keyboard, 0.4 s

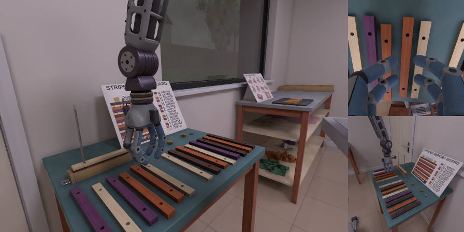R -86 215 445, 0 100 0, 65 0 76, 25, tips 18 -21 147, 18 21 146, -18 21 147, -18 -21 147. Base. Camera 1132, -1 23 97, 100 4 0

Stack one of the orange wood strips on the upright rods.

> d4 f17 s3 e3
